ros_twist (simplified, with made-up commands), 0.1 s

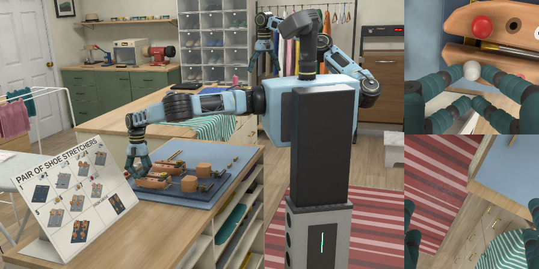R 463 58 1296, 1 1 -100, 0 100 1, 112, tips 19 -66 131, 19 66 131, -19 66 131, -19 -66 131. L 120 651 957, -13 4 -99, -31 -95 0, 15, tips 18 16 131, 19 -15 131, -19 -7 128, -19 7 128. Base. Camera -1408 498 1605, 95 -7 -31, -9 -99 -5

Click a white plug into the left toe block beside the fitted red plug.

right_twist: {linear: {x: 0.000, y: 0.000, z: 0.000}, angular: {x: 0.00, y: 0.00, z: 0.00}}
right_gripper: {position: 0.112}
right_thumb: {thumb_x: 0.000, thumb_y: 0.000, thumb_z: 0.000}
right_index: {index_x: 0.000, index_y: 0.000, index_z: 0.000}
right_middle: {middle_x: 0.000, middle_y: 0.000, middle_z: 0.000}
right_ring: {ring_x: 0.000, ring_y: 0.000, ring_z: 0.000}
left_twist: {linear: {x: -0.008, y: 0.009, z: 0.012}, angular: {x: 0.00, y: 0.00, z: 0.00}}
left_gripper: {position: 0.020}
left_thumb: {thumb_x: 0.000, thumb_y: 0.017, thumb_z: 0.001}
left_index: {index_x: 0.000, index_y: -0.014, index_z: 0.002}
left_middle: {middle_x: 0.000, middle_y: -0.023, middle_z: 0.001}
left_ring: {ring_x: 0.000, ring_y: 0.014, ring_z: 0.002}
cmd_vel: {linear: {x: 0.000, y: 0.000}, angular: {z: 0.00}}
